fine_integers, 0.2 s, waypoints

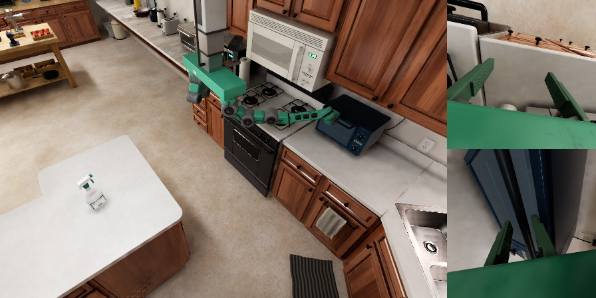R 694 -656 222, 74 5 -67, 67 4 75, 36. L 360 462 112, 0 0 -100, 0 100 0, 104. Base. Camera -794 -1382 1394, 38 58 -72, 84 -54 0
69381,-65645,22174,16762,17870,8011,3627,36024,46232,11228,3,31381,33,10400,0,0,0

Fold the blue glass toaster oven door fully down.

69367,-65614,22187,16754,17854,8008,820,36003,46216,11154,3,31381,34,10400,-13,6,-1
